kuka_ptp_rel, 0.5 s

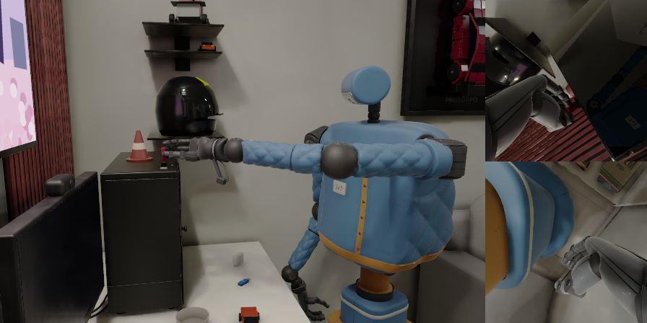R joints -16 13 -3 54 29 -66 11, -12 -275 496, -84 41 -34, 31 -15 -94, 35, tips 17 21 124, 26 72 125, 6 72 124, -15 73 121. L joints 96 -6 -90 60 9 -12 -9, 666 -234 1227, 95 -30 2, 30 95 4, 12, tips 17 -33 123, 25 -62 125, 6 -61 125, -13 -55 121. Torso joints 385. Camera 1023 883 1386, -48 -86 -16, -87 48 0

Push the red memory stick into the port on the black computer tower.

R: PTP_REL {A1 0.04, A2 0.01, A3 -0.01, A4 0.00, A5 -0.01, A6 -0.06, A7 0.02}
L: PTP_REL {A1 -0.09, A2 0.04, A3 -0.34, A4 0.13, A5 -0.08, A6 -0.04, A7 -0.19}
L: GRIP(0.0)
